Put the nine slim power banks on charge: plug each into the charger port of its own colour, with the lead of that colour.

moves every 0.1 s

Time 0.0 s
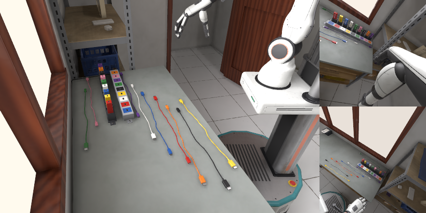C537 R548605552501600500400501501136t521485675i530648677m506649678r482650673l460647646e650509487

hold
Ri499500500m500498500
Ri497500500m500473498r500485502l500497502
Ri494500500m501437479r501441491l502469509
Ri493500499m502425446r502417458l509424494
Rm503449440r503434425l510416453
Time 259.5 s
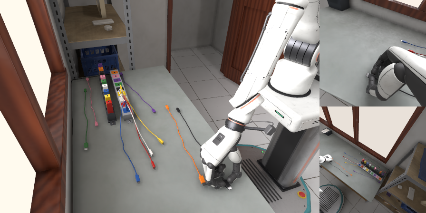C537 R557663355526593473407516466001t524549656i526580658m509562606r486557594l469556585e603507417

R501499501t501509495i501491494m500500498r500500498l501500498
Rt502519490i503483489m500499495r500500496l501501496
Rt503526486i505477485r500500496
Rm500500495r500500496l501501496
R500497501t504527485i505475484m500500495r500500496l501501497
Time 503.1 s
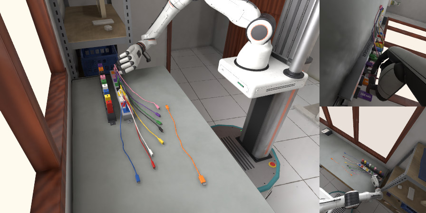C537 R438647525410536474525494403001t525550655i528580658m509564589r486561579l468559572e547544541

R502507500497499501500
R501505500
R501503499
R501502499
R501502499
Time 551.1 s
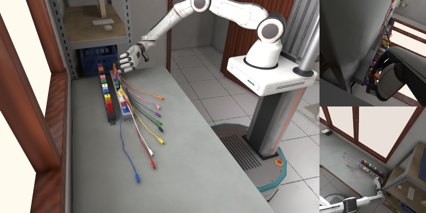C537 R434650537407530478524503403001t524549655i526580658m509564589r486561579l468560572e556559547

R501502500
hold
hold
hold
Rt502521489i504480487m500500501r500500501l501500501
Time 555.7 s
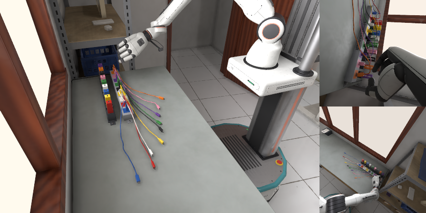C537 R444636539419557513480493402009t525545655i525589656m509562605r486557594l470556584e568526535

R489488494498513487500
R487492495498513488500
R484497497498514489500t500502500i500498500
R481504499498514490500t500503499i500497499m500500499r500500499
R480510499498514491500t500501500i500499500m500500501r499500500
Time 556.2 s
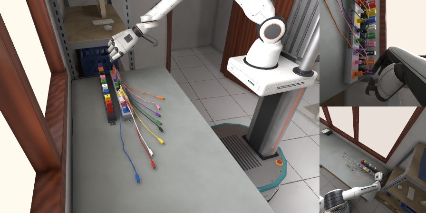C537 R435636538441575530452497412006t525547654i525587656m509562605r486557593l470556584e567524528

R485516499499510494500t500503499i500497499m500500499r500500499l500500499
R492518500500504496500t500499500i500501500m500500501r500500501l500500501
R498518500500501498500i500500501l500500501
R499514500500500499500m500500501
R500508499
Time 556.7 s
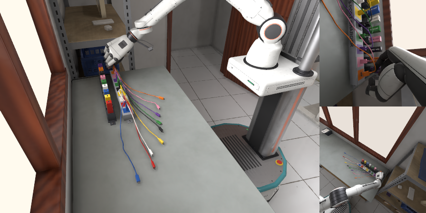C537 R432645539449579533446500416007t525546654i525587657m509562606r486557594l470556585e561531527

R501502500
hold
hold
R501500497505498502500t500503501i500497500
R501501494510497504500t500502500i500498499m500500499r500500499l501500499
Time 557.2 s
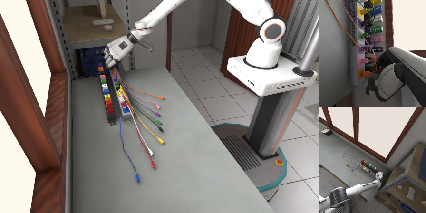C537 R432646539447578534447502415006t525546654i525586657m509562605r486557594l469556585e561531526

R501501492512497505500t500504499i500495498m500500497r500501497l501500497
R501501494512497505500t500500499i500499500m500501500r500501500l501500500
R502501497508498503500t500502499i500497499m500501500r500500499l500500499
Rt500500501i500500501m500500502r500500502l500500501
R501499500t500501500i500498499m500500501r500500501
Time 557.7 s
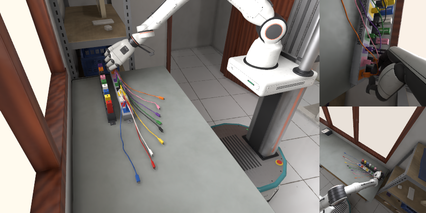C537 R432646537441568544450512414002t525549654i525583656m509562605r486557594l470556584e562530523

Rt500500501i500501501
Rt499502500i500497500
Rt500504500i501496500
R501500499t500505500i501495500
Ri500495500
Rt500498500i500498500
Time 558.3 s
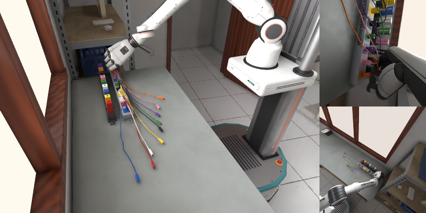C537 R431647536441568544450512414000t524553655i526579657m509562605r486557594l470556584e561530523

Rt500502499i500496498m500500499r500500499
Rt501504498i501496497m500500497r500500497l500500497
Ri501496498m500500496r500500496l500500496
Rm500500496r500500496
Rm500500496r500501497l501501498
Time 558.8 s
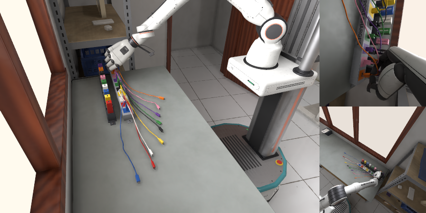C537 R432647536441568544450512414000t524553654i527577656m509562601r486557590l470556581e561530523

Rt501504499m500500497r500501497l501501498
Rt501505498i500496498m500500497r499501497l500501497
Rt501506498m500500497r499501497
Ri501495498r500501497l500500498
Rt501507497i501494497m500501498r500501498
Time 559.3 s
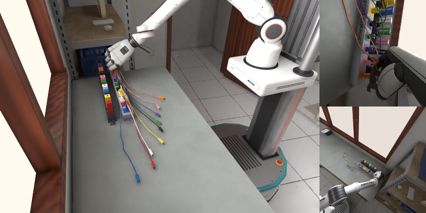C537 R432647536441568544450512414000t524554654i526577656m509562596r486559585l469557577e561530523

Rm500501498r500501498l501501498
Rt502508497i501493497m500501498
Rt502509496i502492496m500500498r500501498
hold
R501499500499500501500t502510495i502491495m500500497r499501498l500501498
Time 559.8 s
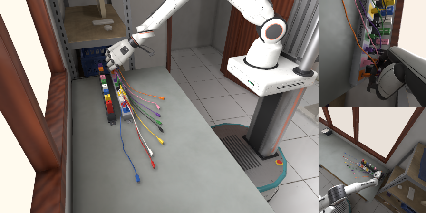C537 R431647536441568544450512414000t524554654i527577656m509563593r486560582l470558575e561530523

R501497501499502502500
R501496501498504503500t502511495m500501498r500501498
R501497500497507504500
R502498501497509505500
R503498501496510506500
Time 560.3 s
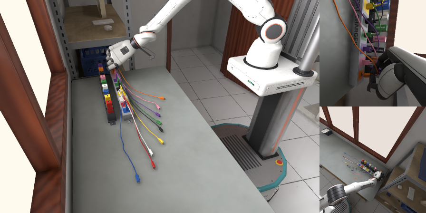C537 R432646537442567546442505419000t524554655i527577656m509564590r486561580l469559573e562529522

R503498501495511506500
R502499502495513506500
R502499502495514506500
R502499502494514505500
R502499502494514505500
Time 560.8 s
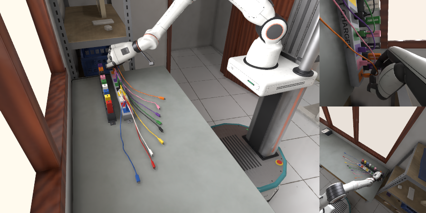C537 R433645538447566553423489437000t524554655i527577656m509564590r486561580l469559573e562528519

R501499502494515504500
R502499501495515503500
R501498500495514502500
R501499500495513502500
R501499500496512501500
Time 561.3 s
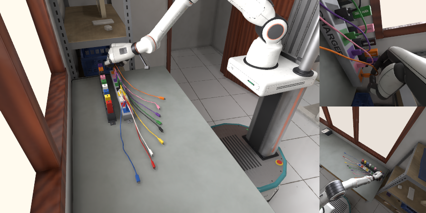C537 R434646540459570558410480461000t524554655i527577656m509564590r486561580l469559573e561529514

R501499500497509500500
hold
R501498500
hold
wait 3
R500498501
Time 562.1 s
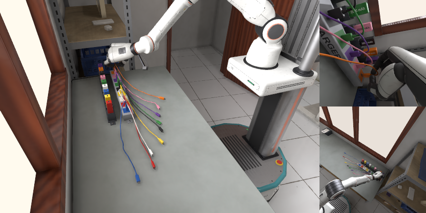C537 R434646540462571559408479467000t524554655i527577656m509564590r486561580l469559573e560529513

hold
hold
hold
R501499498501504502500
R501500497503507503500
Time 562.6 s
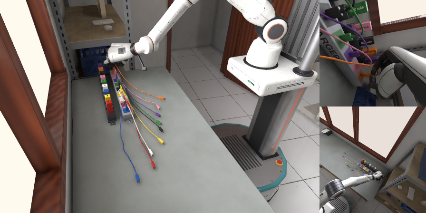C537 R434646540463571560408478468000t524554655i527577656m509564590r486561580l469559573e560530512

R501501497503506502500
R501501498
R501501500501502500500
R501502500
R501502500
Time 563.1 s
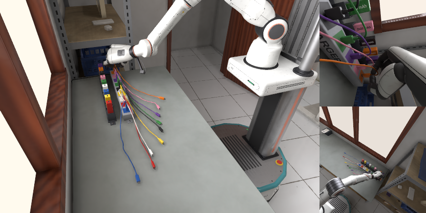C537 R434646539466568565406478474000t524554655i527577656m509564590r486561580l469559573e559532509

R501503500
hold
hold
R502503501
hold
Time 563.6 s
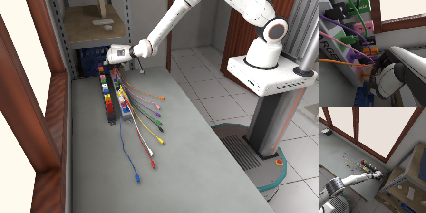C537 R434646539466568565406478474000t523554655i527577656m509564590r486561580l469559573e559532509

hold
R501501501
R502499500
hold
R502499499
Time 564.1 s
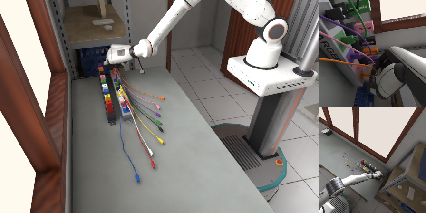C537 R434646539466568565406478474000t524554655i527577656m509564590r486561580l469559573e559531509

hold
R501500500
R501501500
hold
R501502500
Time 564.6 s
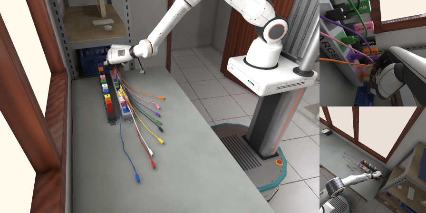C537 R434646539466568565406478474000t524554655i527577656m509564590r486561580l469559573e559531509

R501503501
hold
hold
R501501500
R501500500
hold
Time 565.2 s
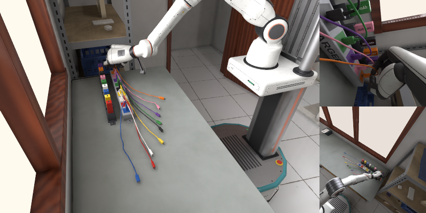C537 R434646539466568565406478474000t524554655i527577656m509564590r486561580l469559573e559532509

R502500500
hold
R501501500
R501502500
R501503500
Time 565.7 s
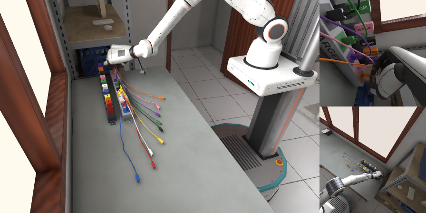C537 R434646539466568565406478474000t524554655i527577656m509564590r486561580l469559573e559532509

hold
R501504501
hold
hold
R502504501t503513494i502488494m500500499r499501499l500500499
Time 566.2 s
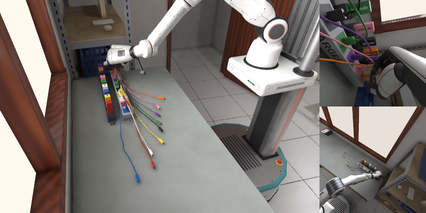C537 R434646539466568565406478474000t523554654i527577656m509564590r486561580l469559573e559532509

R503505501t503517491i502484491
hold
R502505501t504518491i500483490
R502505502
R502505502
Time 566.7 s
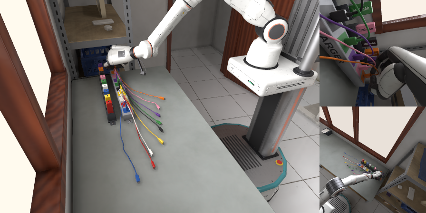C537 R434647538466568565406478474000t521555654i529577657m509564589r485561580l468559572e558532509

hold
hold
hold
hold
hold
R501504502499500501500
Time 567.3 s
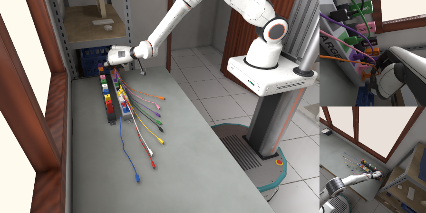C537 R434648538466568565406478474000t522554655i527578657m509564589r485561580l468559572e558532509

R501505503499500502500t506524487i504477485
R501506503499500502500t506525485i504475483
R501506503499500502500
R501507503499500502500
R502508503499500502500
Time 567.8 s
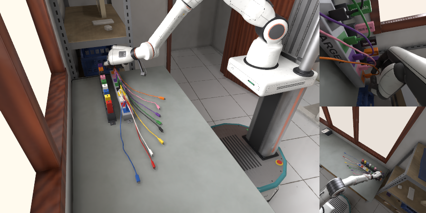C537 R434648539462568563407473474000t521555654i526578658m509564589r485561580l468559572e558533510

hold
R502508502500500500500
hold
hold
R502508503
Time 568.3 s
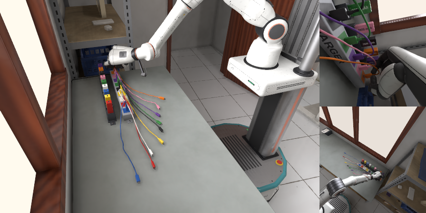C537 R434648539461567563408471473000t521555654i526578658m509564589r485561580l468559572e558533510

R502509503
R502510503500501499500
R503511503500501498500
R503512502
hold
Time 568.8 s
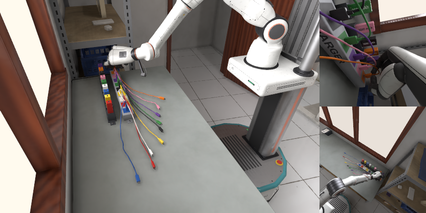C537 R434648539462567563408472474000t521555654i526578658m509564589r485561580l468559572e558533510

R503513503
R501510503500500499500
hold
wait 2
R501507503
hold
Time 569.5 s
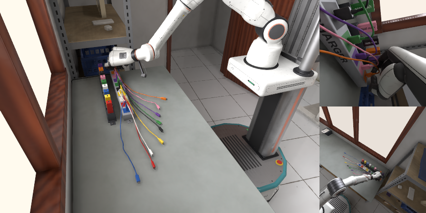C537 R434650539462568563407473474000t520555653i526578657m509564589r485561580l468559572e557534510

R501508504
hold
R501509504
R501510504
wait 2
R501507503
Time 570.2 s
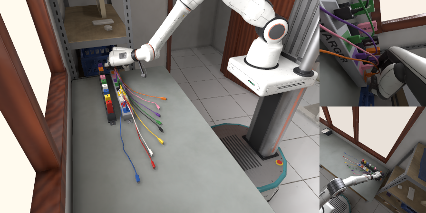C537 R434650539462567563407473474000t520555653i526578657m509564589r485561580l468559572e557534510

R501504502
R501502500
R501501499499501499500
R501500500496501498500
R500500502493500497500
